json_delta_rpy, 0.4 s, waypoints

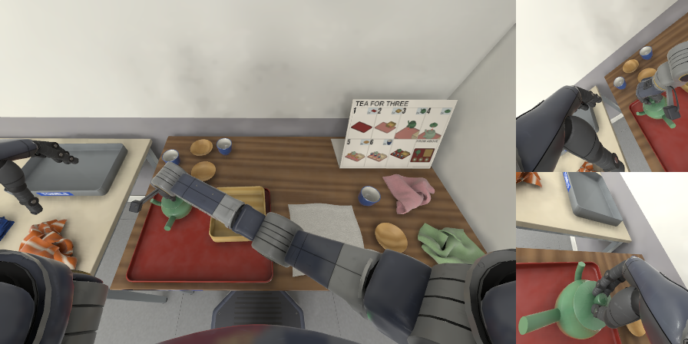R 439 317 112, 0 0 -100, 66 75 0, 12, tips 14 31 124, 24 56 125, 5 61 126, -10 43 56, -22 42 51. L 320 419 395, 0 0 -100, -100 0 0, 96, tips 15 12 123, 21 -106 124, 4 -106 125, -13 -107 122, -28 -104 102. Base. Head 0 54. Camera 105 3 730, 58 0 -81, 0 -100 0

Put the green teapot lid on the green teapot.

{"right": {"position": {"x": 0.1, "y": 0.8, "z": -7.8}, "rotation": {"roll": 0.1, "pitch": 0.0, "yaw": 0.0}, "grip": 0.01, "thumb": {"thumb_x": 2.0, "thumb_y": 17.6, "thumb_z": -5.9}, "index": {"index_x": -1.7, "index_y": -7.4, "index_z": -2.8}, "middle": {"middle_x": 1.0, "middle_y": -10.3, "middle_z": -4.3}, "ring": {"ring_x": -0.1, "ring_y": 0.3, "ring_z": -0.1}, "little": {"little_x": 0.4, "little_y": 0.0, "little_z": 0.0}}, "base": {"forward": -0.1, "left": 0.1, "turn_left": 0.0}}
